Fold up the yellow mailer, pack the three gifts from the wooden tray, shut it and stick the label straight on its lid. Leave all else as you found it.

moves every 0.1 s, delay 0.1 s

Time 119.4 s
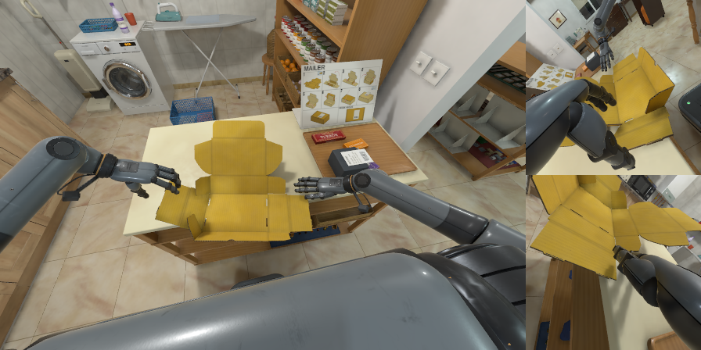C555 R560659333490599503406490533029t558603574i533643597m506653601r478644597e624576254 L424619317512599502403512479084t517503624i528404625m506401625r483402621e381575227 E488555

L550502506501499497500
L549508504500499501500t501500500
L548514502499500504500
L548519501499500507500
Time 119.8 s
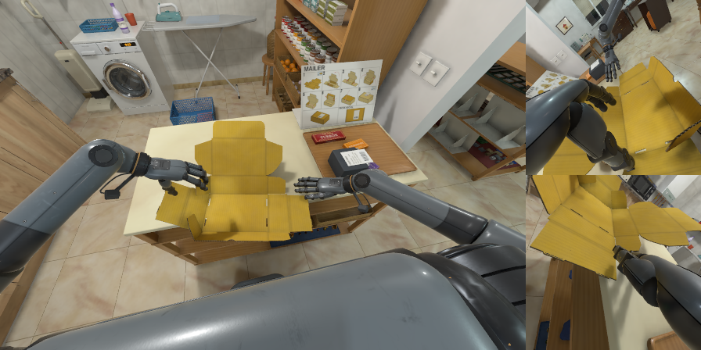C555 R560660333490599503406490534029t558603574i533643597m506653601r478644597e623576254 L446620320516599503404516479085t516504624i528403625m506402625r483403621e384580234 E488555

L548521501499500508500
L544524501499500508500
L536528502499500507500
L524535504500501506500
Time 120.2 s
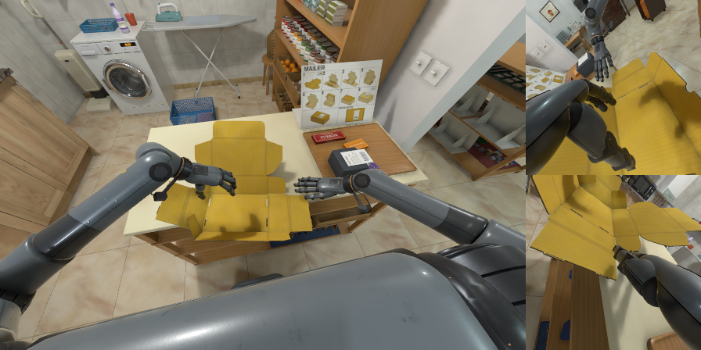C555 R560660333490599503406490534029t558603574i533643597m506653601r478644597e623576254 L466629321504600500402504479085t517504624i528403625m506402625r483403621e390587245 E488555

L513542505500502504500
L505542505500502503500
L500536504
L499527502
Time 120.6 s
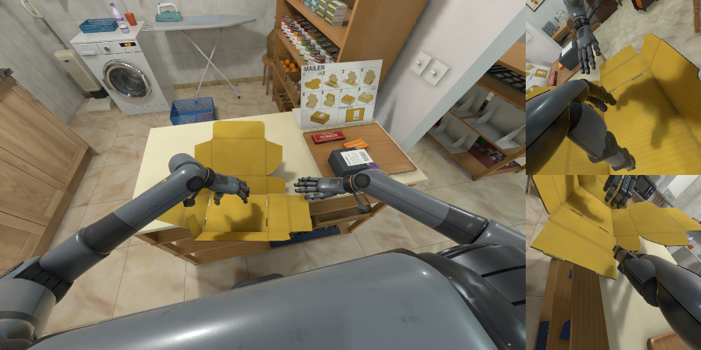C555 R560660333490599503406490534029t558603574i533643597m506653601r478644597e623576254 L473646323497600499402497481085t517504624i528403625m506402625r483403621e397593251 E488555

L499520500
L500515500
L500513500
L499510500
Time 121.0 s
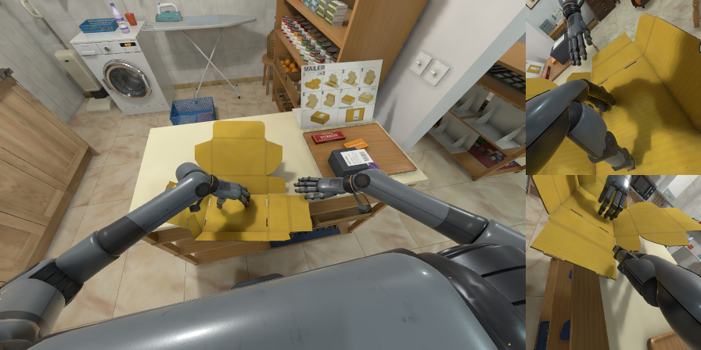C555 R560660333490599503406490534029t558603574i533643597m506653601r478644597e623576254 L474655323497600500402497481084t517504624i528403625m506403624r483403621e400596250 E488555

L498509500499500502500
hold
hold
Lm500497502
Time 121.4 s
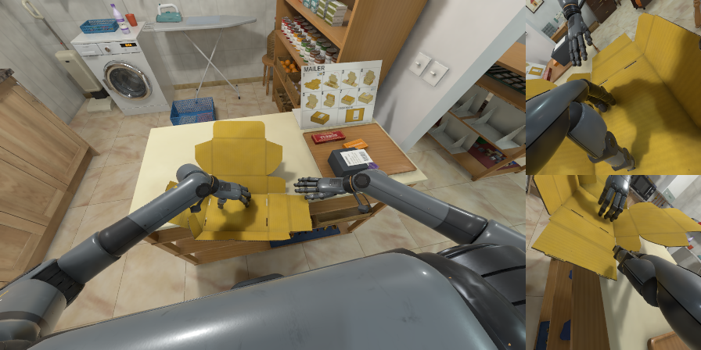C555 R560660333490599504406490534029t558603574i533643597m506653601r478644597e623577255 L474656324499600501402499482084t517504624i528403625m506404623r483403621e400596251 E488555

hold
hold
R501500502 Lm500496502
hold
hold
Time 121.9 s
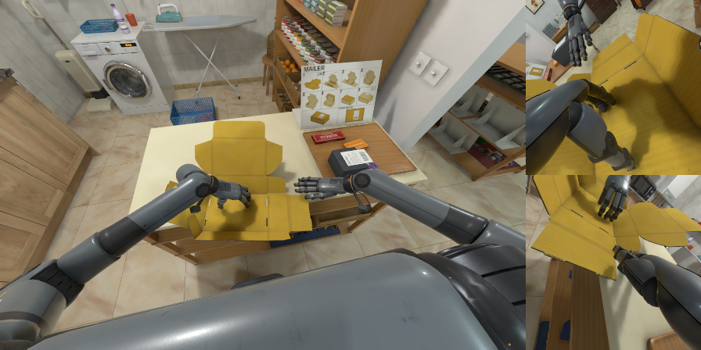C555 R560659333490599504406490533029t558603574i533643597m506653601r478644597e623576255 L474656324499600501402499482084t517504624i528403625m506404624r483403621e400596251 E488555

R483510512501502502500 Lm500495502
R468518520501504503500
R466513518501502503500
R472504510501499503500 Lm500494502
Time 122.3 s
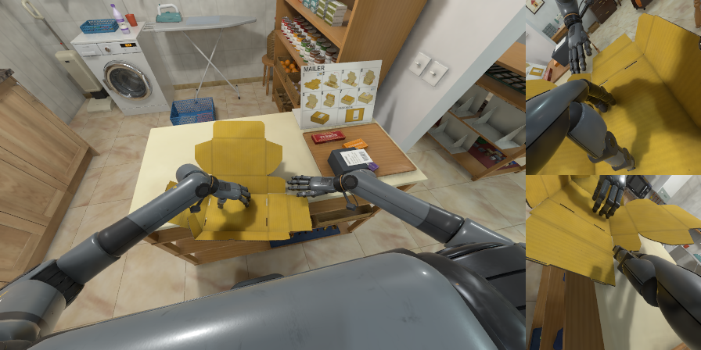C555 R551664338488599505408487536029t558603574i533643597m506653601r478644597e620583258 L474656324499600501402499482084t517504624i528403625m506405624r483403621e400596251 E488555

R480493498501494502500i500497503
R484484488500489500500i500498502 Lm500492502
R483480483500486499500i500498501 Lm500490501
R480481483500484499500i500500499 Lm500488501
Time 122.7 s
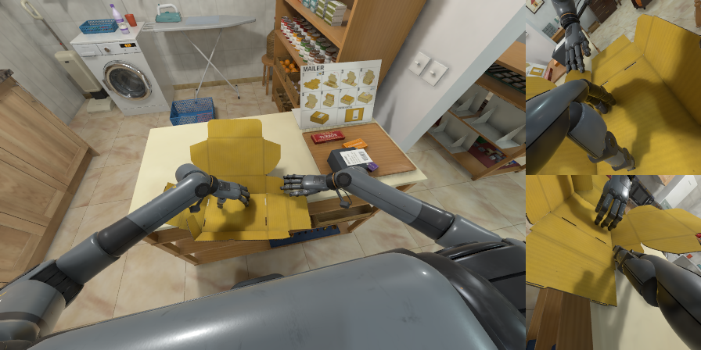C555 R543660336484599504405484527027t558603574i533642597m506650605r478644597e618585261 L473656324499600501402499482082t517504624i528403625m506407625r483403621e399596250 E488555

R476484489500485499500i500501498m500503496
R473489493500487499500m500504495 Lm500489501
R468495497499490500500m500506494 Lm500488501
R466499500499493500500i500497504 Lm500487500
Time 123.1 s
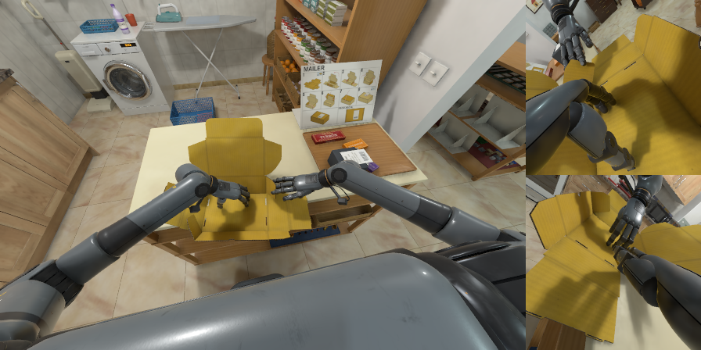C555 R534653332485599503402485509024t558603574i534646591m506640613r478644597e618583264 L473656324499600501402499482083t517504624i528403625m506407625r483403621e399596250 E488555

R475502499i499495507m500516485 Lm500485500
R489503501499497499500m500514486
Rm500510488 Lm500486500
hold
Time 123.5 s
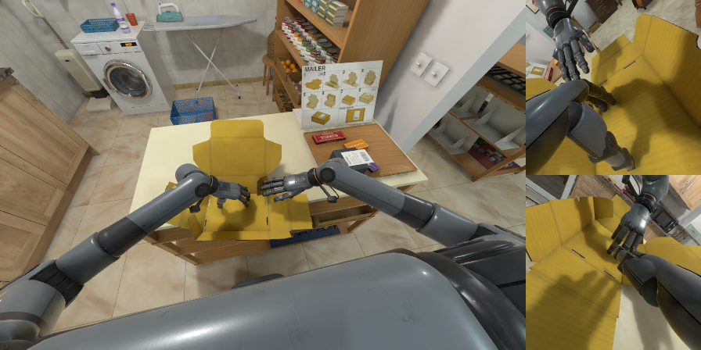C555 R527653332485599501401485505029t558603574i533643596m506655599r478644597e616587269 L474656324499600501402499482084t517504624i528403625m506403625r483403621e401596250 E488555

R503501501 L502509499
Rm500501499
hold
Rm500499501
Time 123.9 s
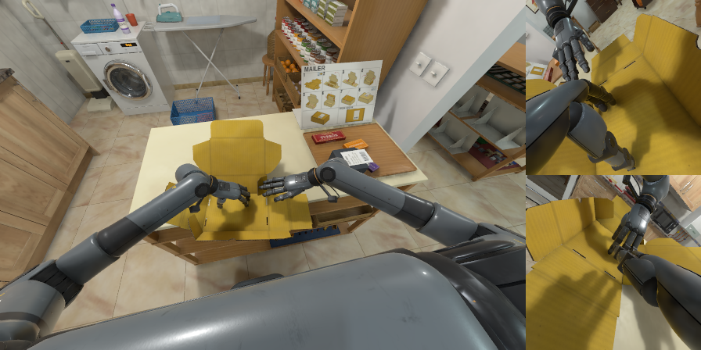C555 R527654332485599501401485504031t558603574i533642596m506659594r478644597e615587269 L474656324499600501402499481085t517504624i528403625m506402625r483403621e400596250 E488555

Rm500498502
R511502502500501500500
R530503504500503500500m500497503
R540505504499503500500m500497503
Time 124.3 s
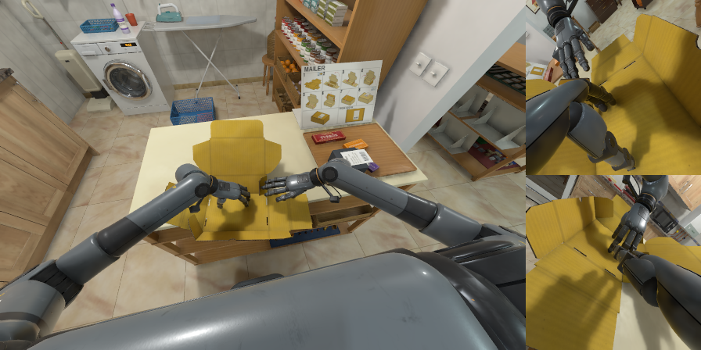C555 R531654332484599501401484505030t558603574i533642596m506657596r478644597e616586268 L474656324499600501402499481085t517504624i528403625m506402625r483403621e400596250 E488555

R540508503499503500500m500497504 L501509499
R535507494500503500500m500498503
R530502479500503500500 Lm500495500
R525497465 Lm500497500
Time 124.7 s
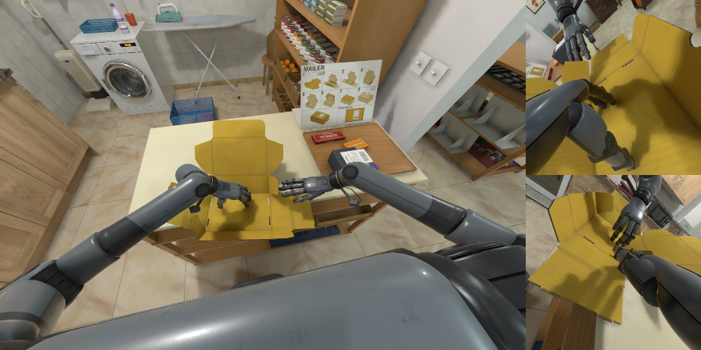C555 R547656330484599502402484510028t558603574i533642596m506653600r478644597e620581261 L474656324499600501402499482088t517504624i528403625m506396624r483403621e400596250 E488555

R522494458500501501500m500500501 Lm500499501
R519496456 Lm500501501
R516500455499500499500e508471468 L499507498m500503501
R511504454499499498500e505473472 L498506497498500503500m500504502
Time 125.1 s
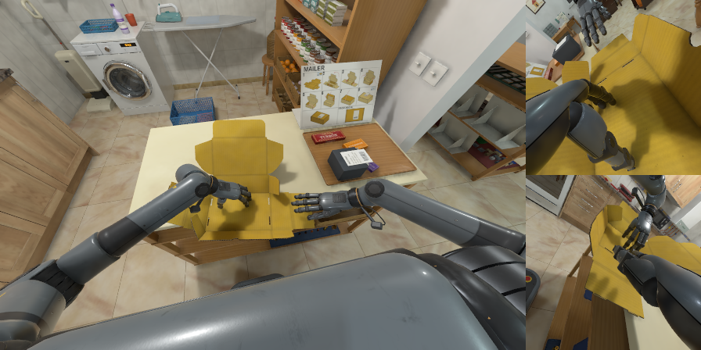C555 R556654311483599503402483512028t558603574i533642596m506653601r478644597e626569246 L474656324499600501402499481088t517504624i528403625m506395624r483403621e400596250 E488555

R506509453499498497500e502478476 L496503496498500502500m500505502
R503512454499497497500e500484479 L493499495m500507502
R501513456499496497500e500486484 L492495494499501501500m500509501
R501515465500497497500 L492492495m500508500
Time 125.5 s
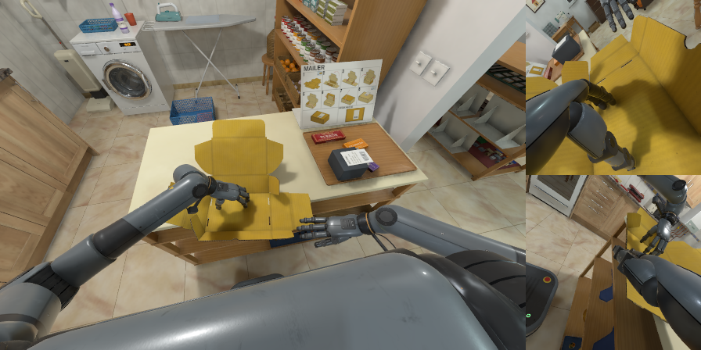C555 R559657290487599501401487509028t558603574i533642596m506653602r478644597e628558234 L472655322499600500402499481086t517504624i528403625m506399625r483403621e398596249 E488555

R501517479500498498500 L492490496500500500500m500502500
R501519492499499499500 L495492497500500499500m500500499
R500520501 L498496499
R500516504
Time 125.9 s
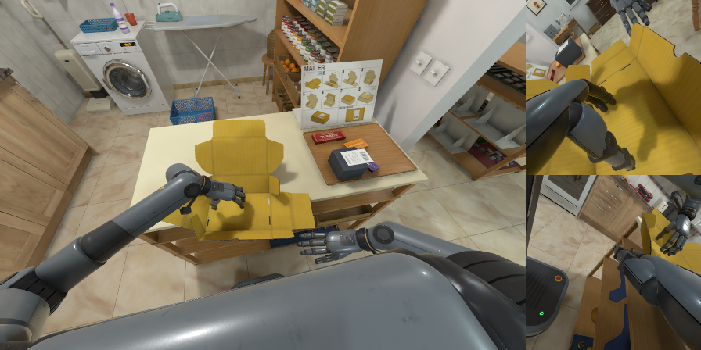C555 R560665282489599501401489506028t558603574i533642596m506653602r478644597e627559231 L469651321500600501402500482084t517504624i528403625m506404625r483403621e396594246 E488555

Lm500499500
R500501500
hold
hold
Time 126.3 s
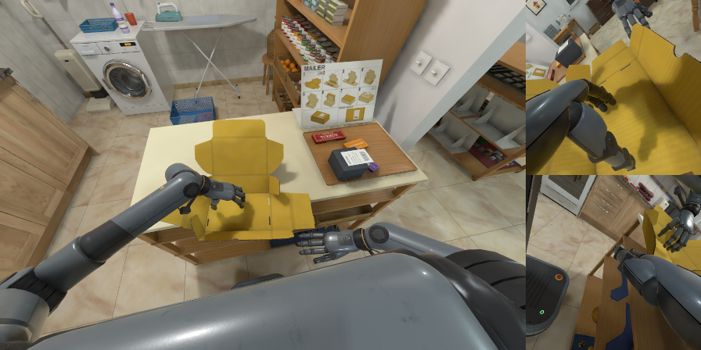C555 R560668283489599500401489506028t558603574i533642596m506653602r478644597e627562232 L469651320500600500402500482084t517504624i528403625m506403625r483403621e396593246 E488555

hold
hold
hold
R500500499
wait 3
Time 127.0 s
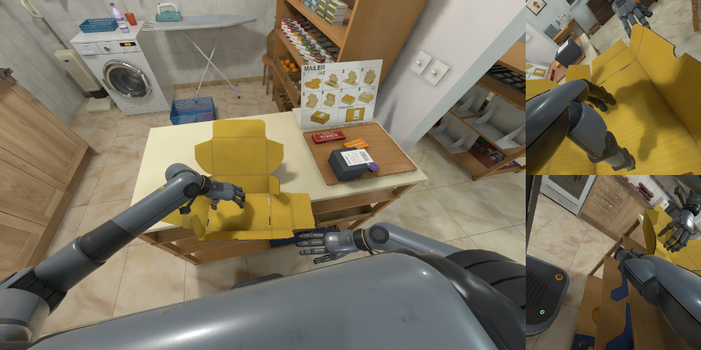C555 R560668283489599500401489506028t558603574i533642596m506653602r478644597e627562232 L469651321500600500402500482085t517504624i528403625m506403625r483403621e396593246 E488555

R502500506500499500500 L502500503500498501500
R504500513500497500500 L505500505500495501500
R505500516500496500500 L506500506499494501500
R505500515500497500500 L506501505499495501500
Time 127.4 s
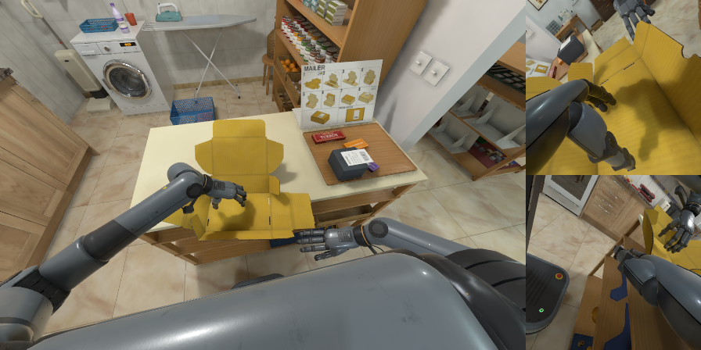C555 R561668287489599500401489503028t558603574i533642596m506653602r478644597e627564233 L471651322499600500403499477085t517504624i528403625m506403625r483403621e396594247 E488555

R505500515500497500500 L507500505500495501500
R504500515500496500500 L506500505500494501500
R504500514500497500500 L506500505500495501500
R504500515500497500500 L506500505500495500500
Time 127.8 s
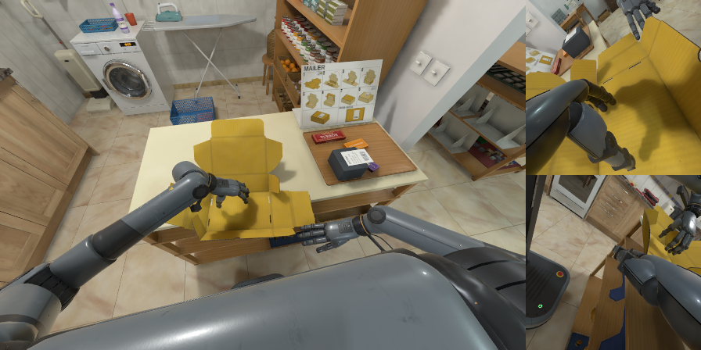C555 R563668293489599500401489498028t558603574i533642596m506653602r478644597e627567238 L473651324498600499405497469085t517504624i528403625m506403625r483403621e399596248 E488555

R505499515500497500500 L506500505500494500500
R505499515500497499500 L505500505500495501500
R504500515501497500500 L504500503
R505500515500497500500 L501500501500499500500
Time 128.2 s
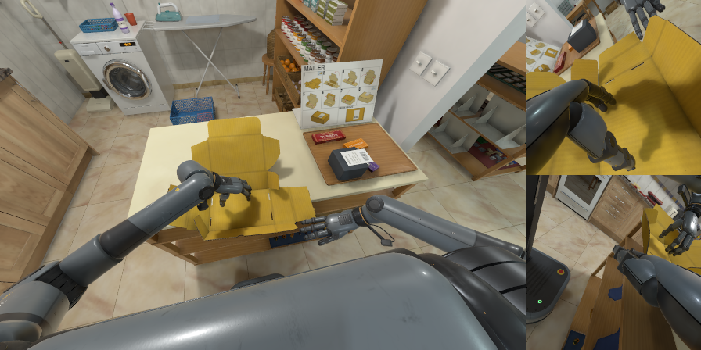C555 R565668300490599499401490493028t558603574i533642596m506653602r478644597e626569242 L476651326497600498407496462085t517504624i528403625m506403625r483403621e401598249 E488555

R505500515500497500500
R504500515500496500500
R504500514500496500500
R505500513500497499500
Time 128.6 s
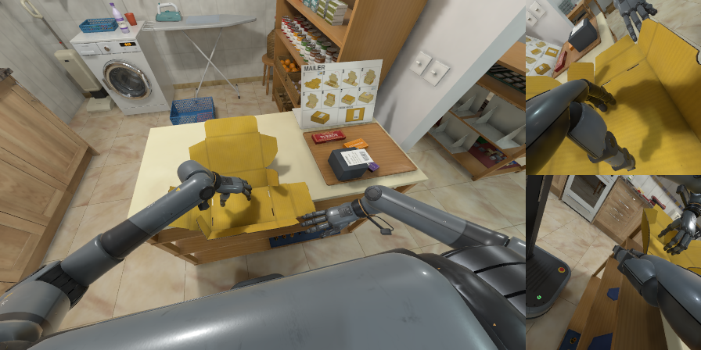C555 R567668306489599499401489487028t558603574i533642596m506653602r478644597e625573246 L476651327497600498408496462085t517504624i528403625m506403625r483403621e401598249 E488555

R503500508
R501499503500500500500
hold
hold
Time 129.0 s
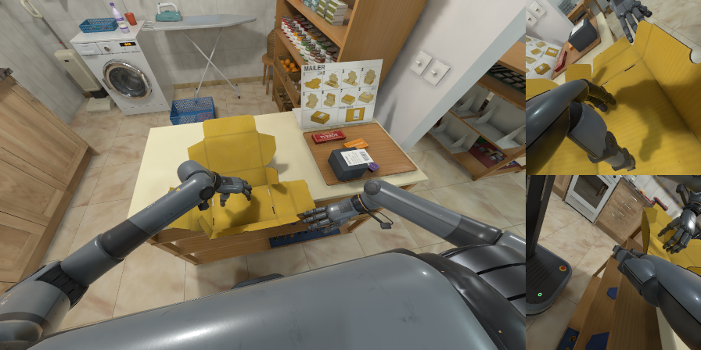C555 R568668309490599498402490485028t558603574i533642596m506653602r478644597e625574249 L476651326497600498408496462085t517504624i528403625m506403625r483403621e401598249 E488555

hold
hold
R502499495 L501504500
R505497489 L503508500
R503496485500501500500 L503510499
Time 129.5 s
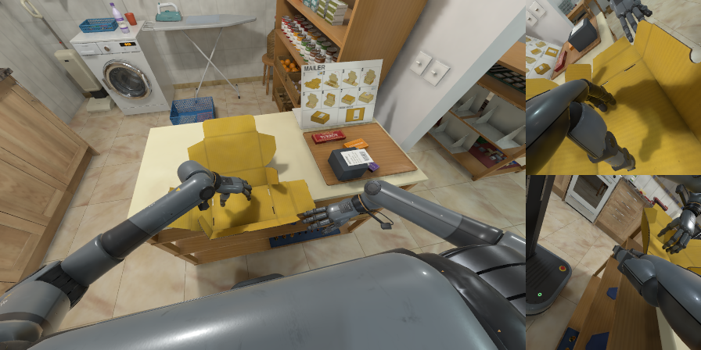C555 R568667308490599499402490486028t558603574i533642596m506653602r478644597e625574248 L476652326497600498408496462085t517504624i528403625m506403625r483403621e401598249 E488555

R497497484500503501500e504488490 L503510499
R484498481500508502500 L503510499
R472498480500511503500 L502510499
R469496487500510503500 L501510499
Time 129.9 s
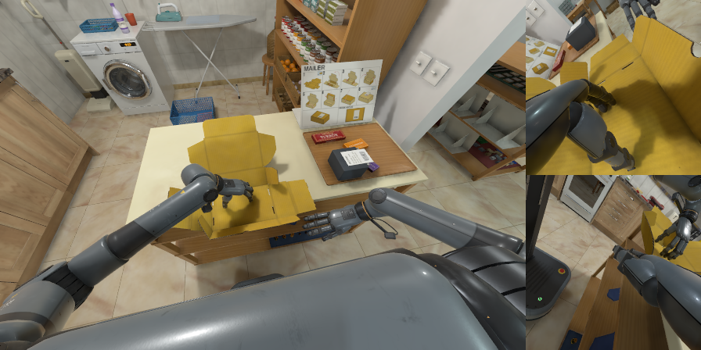C555 R566666301488599499401488492028t558603574i533642597m506653602r478644597e626569243 L478655327498600499408497462083t517504624i528403625m506405624r483403621e403599250 E488555

R473493498500507503500 Lm500495502
R481490512500502502500
R487487523499497501500 Lm500494502
R491486529499494501500 Lm500492502
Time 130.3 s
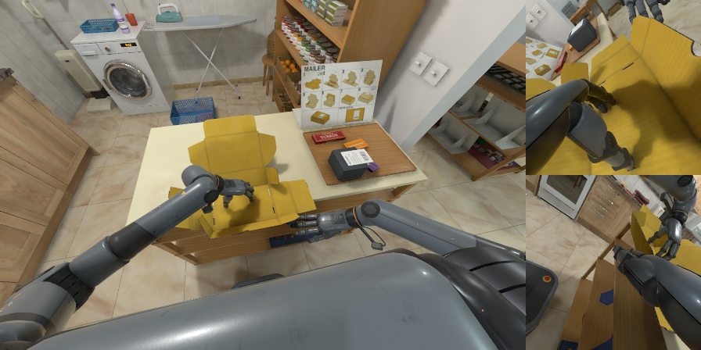C555 R555663300485599501401485502028t558603574i533642596m506653602r478644597e626569242 L478656328499600500408499462082t517504624i528403625m506407624r483403621e403600250 E488555

R491486530500494500500r500501499
R487487529500494500500 Lm500490502
R484489527500493500500r500502498 Lm500489501
R479491522500494501500 Lm500488501
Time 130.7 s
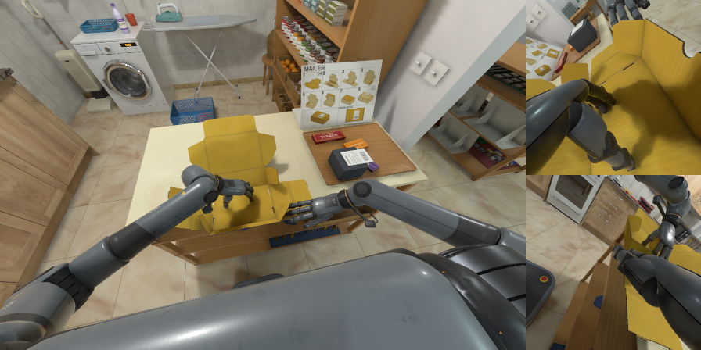C555 R550657312485599499401485493028t558603574i533642596m506653602r478643598e625574252 L478655328499600501408499462082t517504624i528403625m506407624r483403621e403600250 E488555

R475494515500495501500m500499500 Lm500487501
R472498506500496500500r500499500
R473501498500498500500m500501498r500499501 Lm500486501
R482501497m500503497 Lm500485501
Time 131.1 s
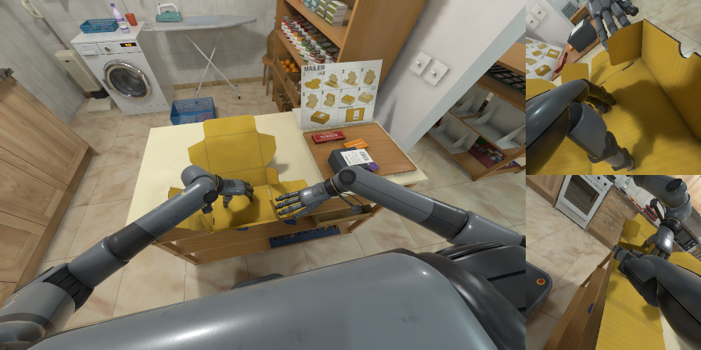C555 R539654318485599498402485484027t558603574i533642597m506650604r478645597e621580261 L478655327499600501408499462082t517504624i528403625m506407624r483403621e403600249 E488555

Ri500501499 Lm500484500
Lm500484500
Ri500501499 Lm500484500
Rm500499501 Lm500484500
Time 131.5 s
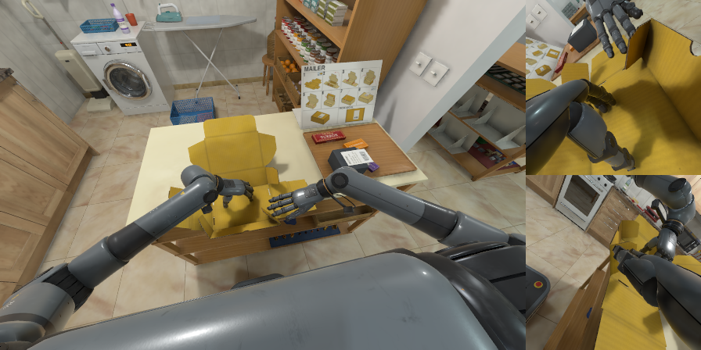C555 R535654317485599498403484484028t558603574i533642597m506654601r478644597e620582262 L478655328499600501408500462083t517504624i528403625m506405625r483403621e403600250 E488555

Lm500483500
R501502502 Lm500483499
hold
hold
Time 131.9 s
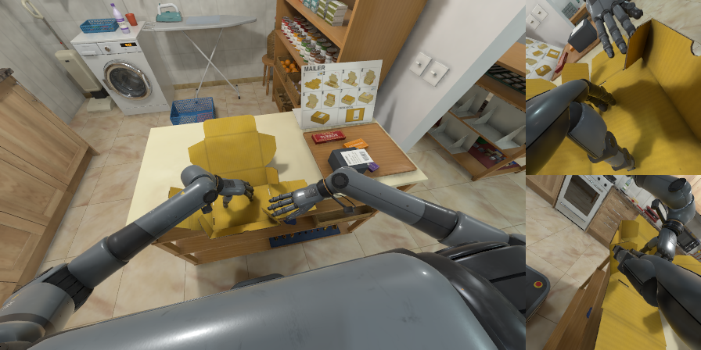C555 R535654317485599498403484484028t558603574i533643596m506653602r478644597e620582262 L478655328499600501408500462086t517504624i528403625m506400625r483403621e403600249 E488555

Lm500491500
Lm500492500
Lm500493501
R511501501 Lm500495501
R531501500500502500500
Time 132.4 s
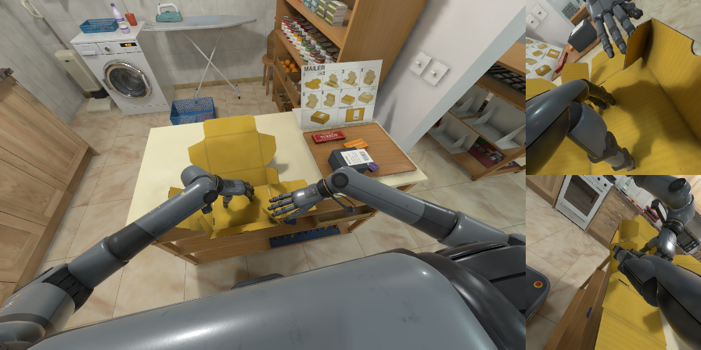C555 R535655317484599498403484484028t558603574i533643596m506652602r478644597e620582262 L478656327499600501408500462087t517504624i528403625m506397624r483403621e403600249 E488555

R544504495500503500500 Lm500496501
R547510488499503501500 Lm500497501
R547515483499502502500 Lm500498501
R546517482500501503500 Lm500498501
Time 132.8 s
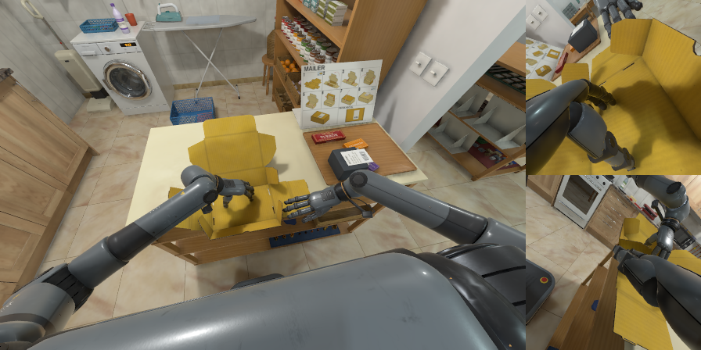C555 R551656314483599498402483488028t558603574i533643596m506652602r478644597e624575254 L478655328500600501408500462087t517504624i528403625m506398625r483403621e403600249 E488555

R543520486501500503500e501496481 Lm500499501
R538526493503499503500e497506488 Lm500500501
R530530503506498503500e493517495
R521533513508498503500 Lm500501501
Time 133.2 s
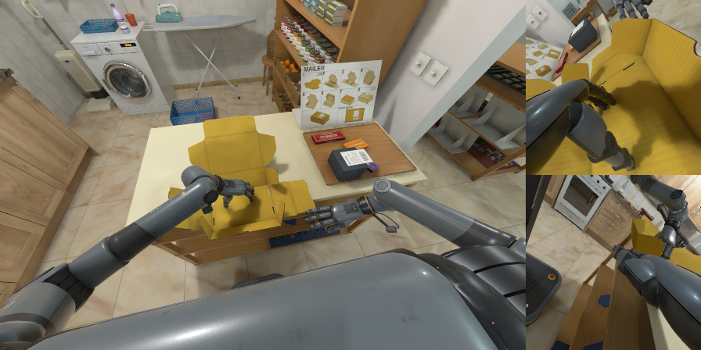C555 R570665308478598501403478487028t558603574i533643596m506652602r478644597e625574245 L478656328500600501408500461086t517504624i528403625m506399625r483403621e403600249 E488555

R511526524508499502500 Lm500501501
R502512532506499501500 Lm500502501
R498496530504500500500
R497482522 Lm500503501
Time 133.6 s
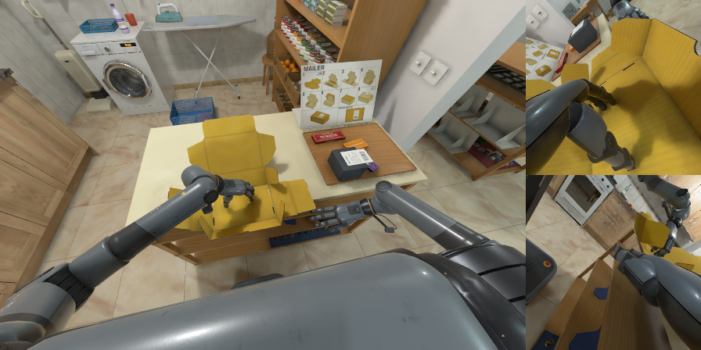C555 R575675317473596511405475482028t558603574i533643596m506652602r478644597e619585249 L478656328500600501408500461086t517504624i528403625m506400624r483403621e403600249 E488555

R496473514
R495469511500500499500e509482503 Lt500497500i500501500m500502501
R492468510 Lt500493501i500503501m500504501
R488469510498499499500 Lt500489501i500506501m500505501
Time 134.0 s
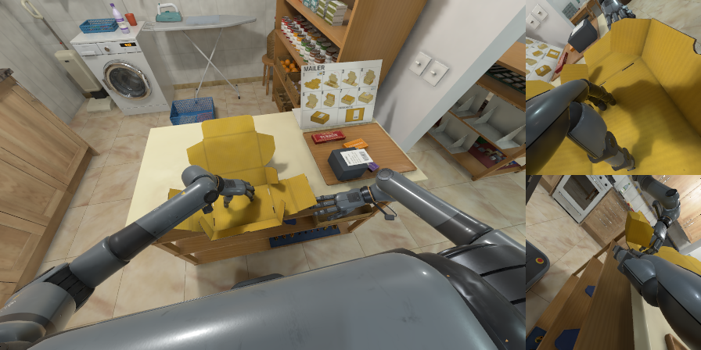C555 R573665324474596513404477483028t558603574i533643596m506652602r478644597e622581251 L478656328499600501408500461085t517503624i528403625m506400624r483403621e403600249 E488555

R485470510496499499500m500501499 Lt500493501i500505501
R482471510495499499500 Lt500496500i500504500
R478474508494499499500m500502498 Lt500499500i500502500m500504501
R475475506494498499500 Lt500502500
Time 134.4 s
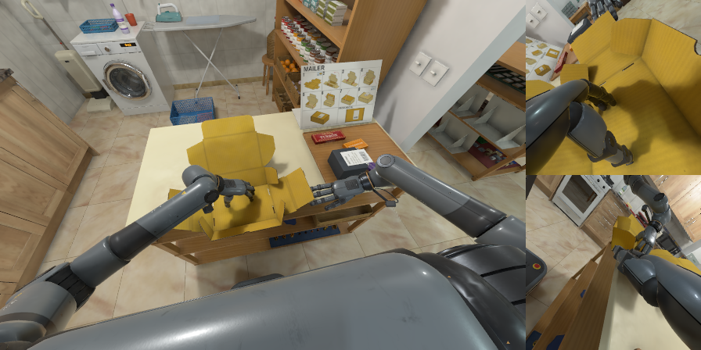C555 R567652328476597508404478482028t558603574i533643596m506652603r478644597e624575255 L478656328499600500408499461079t517497625i528404625m506400624r483403621e403600249 E488555

R473478504494498500500 Lt500503500i500501500
R471480502495499500500m500502498e500495515 Lm500503501
R469483500496500499500m500502498 Lt500503499i500501500
R468485499497500498500m500501498 Li500499500
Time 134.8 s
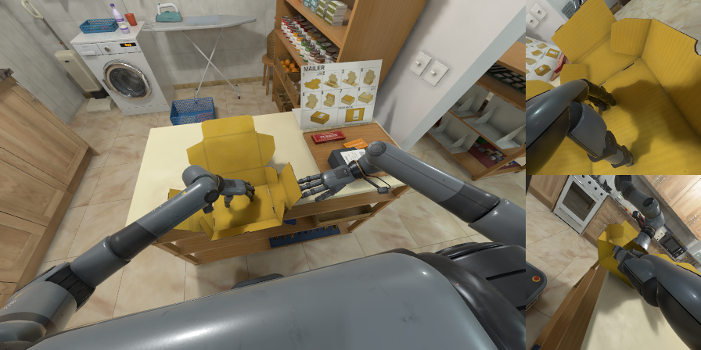C555 R556642329478597499404478482029t558603574i533643596m506653602r478644597e624572262 L478656328499600500408499461081t517499624i528404625m506401624r483403621e403600249 E488555

R466488498499500498500m500499500 Lt500502500
R465491496500499496500m500500499 L497509497t500502500m500503501
R465494496500500495500m500502497
R465496497501500493500m500502498
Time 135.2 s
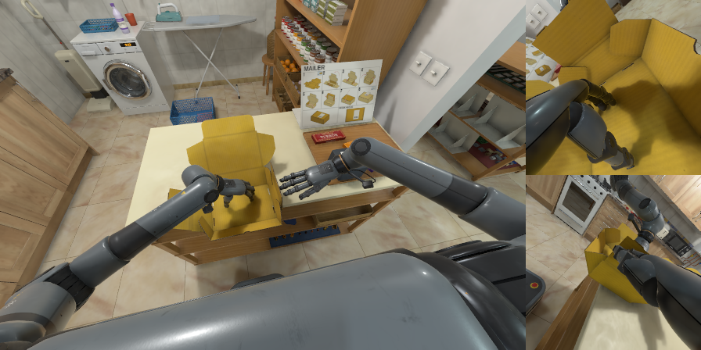C555 R541636328483598497403482482028t558603574i533643596m506652602r478644597e622572268 L478656328499600501408500461084t517502624i528403625m506400623r483403621e403600249 E488555

R464499498502500492500m500501499 Lt500499500i500501500
R464502500502500492500
R472503501501500494500m500501499
R486502501
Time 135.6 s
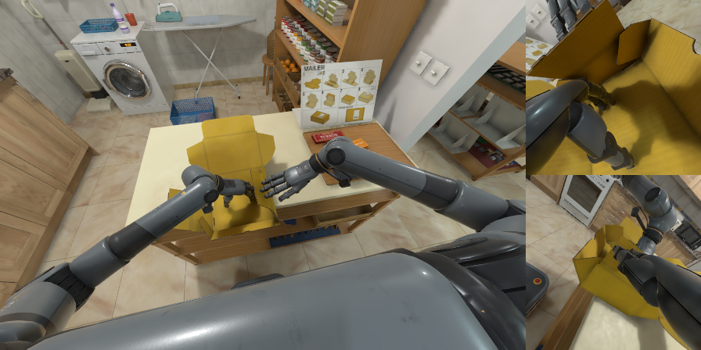C555 R526636327494600499402494482029t558603574i533643596m506653601r478644597e618576277 L478656328499600501408500461084t517502624i528403625m506400623r483403621e403600249 E488555

hold
Lt500501500
hold
hold
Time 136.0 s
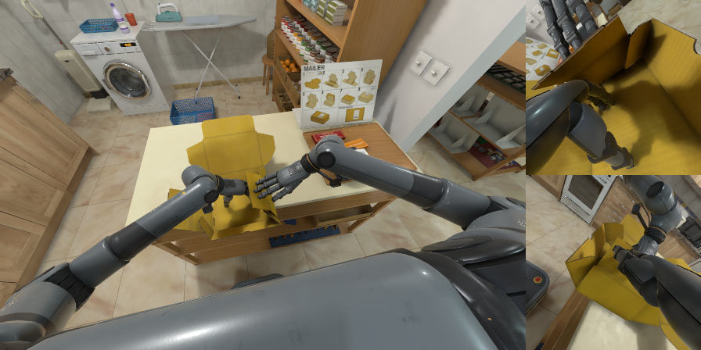C555 R523636327496600499402496482029t558603574i533643596m506653601r478644597e616578279 L478656328499600501408500461084t517502624i528403625m506400623r483403621e403600249 E488555

R519496504500500501500
R540491507500500502500m500500501
R548492507m500499502
R548495509m500499501
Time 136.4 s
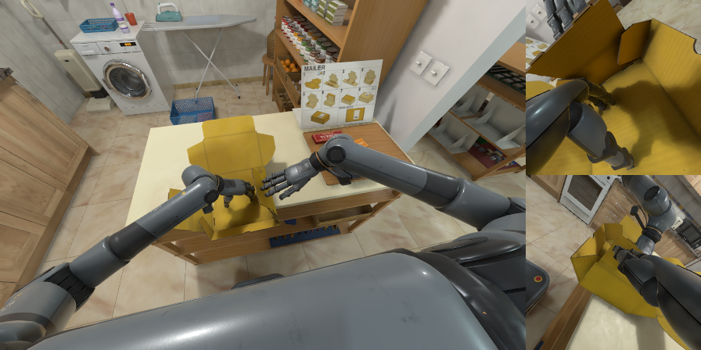C555 R532634328494600500402494482029t558603574i533643596m506655599r478644597e620573275 L479656327500600500408500462084t517502624i528403625m506400623r483403621e403600249 E488555

R548498511500500498500m500497502
R547500512500500497500m500496504
R546497512500501496500m500500499 L497508497
R543491511500502496500m500504495e506478494 L497506497
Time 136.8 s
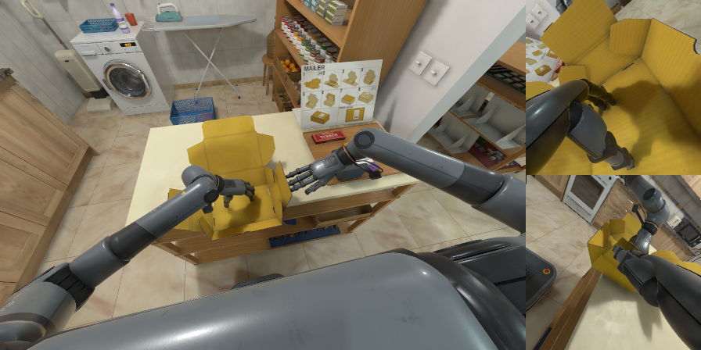C555 R552632332495600500402495482027t558603574i533643596m506649607r478644597e625564269 L478656327500600501408500461084t517502624i528403625m506400623r483403621e403600249 E488555

R532482509500502495500 L497501497
R519473508500502495500 L497493498
R504463506500503494500 L496481500499501502500t500502500i500499500
R494460504500502494500 L494470503500502500500
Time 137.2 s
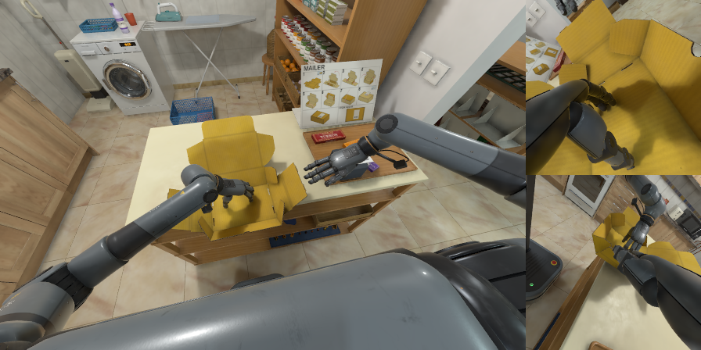C555 R567625336501600501401501485027t558603574i533643596m506650606r478644597e627554266 L478654326498600499408498462083t517502624i528404625m506402624r483403621e402599249 E488555

R494474502 L491463506500503499500
R498492501500500499500 L488462508501504498500
L492474506
hold
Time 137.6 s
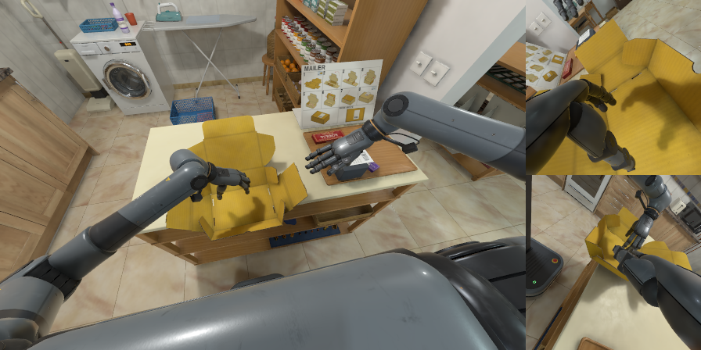C555 R566613338507600501401507487027t558603574i533643596m506650606r478644597e627548268 L474639329499600500406499466085t517504624i528403625m506403625r483403621e398594252 E488555

L500499500499501500500
hold
hold
L500501500
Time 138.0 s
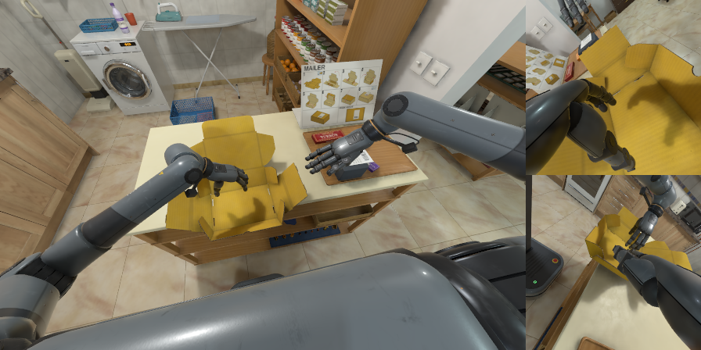C555 R565613338507600501401507487027t558603574i533643596m506650606r478644597e627548268 L473637329500600500406500467085t517504624i528403625m506403625r483403621e397592252 E488555

hold
R499500499
L500501500
hold
hold
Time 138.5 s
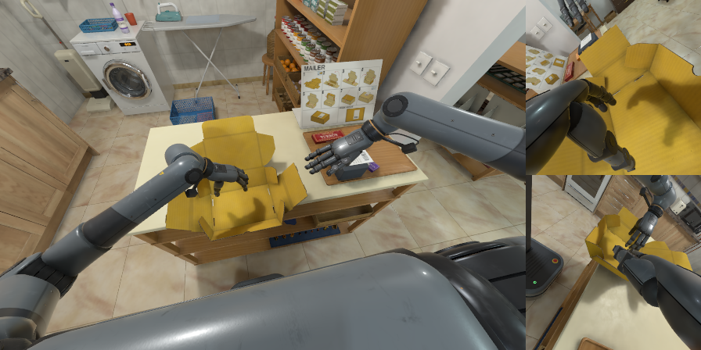C555 R565613338507600501401507487027t558603574i533643596m506650606r478644597e627548268 L473637329500600500406500467085t517504624i528403625m506403625r483403621e398593252 E488555

hold
R500498499e500494500 L500498500e500498499
R500492499e500488500 L500492500e500492499
R500484500e500483500 L500485500e500484499
R500477500e500479500 L500478500e500479500
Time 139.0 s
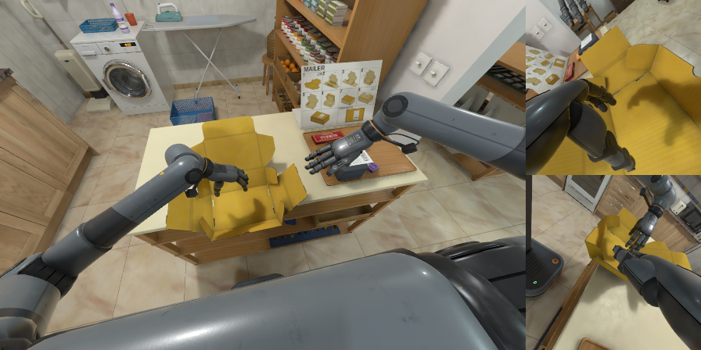C555 R565613337507600501401507487027t558603574i533643596m506650606r478644597e627547267 L473637329500600500406500467085t517504624i528403625m506403625r483403621e398593252 E488555

R500473500e500476500 L500473499e499477500
R500476499e500477500 L500475499e499478500
R500478500e500479500 L500478500e500479500
R500479500e500480500 L500480500e500479500
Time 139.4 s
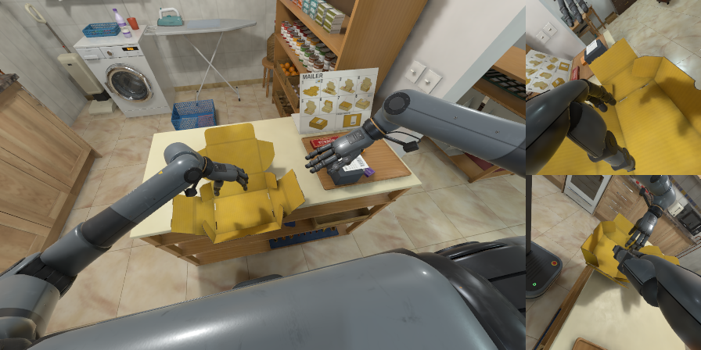C555 R565612337507600501401507487027t558603574i533643596m506650606r478644597e627547268 L473636329500600500406500467085t517504624i528403625m506403625r483403621e397592253 E488555

R500479500e500479500 L500480500e500479500
R500482500e500480500 L500481500e500480499
R500487500e500483501 L500487500e501483499
L500495500e501491499
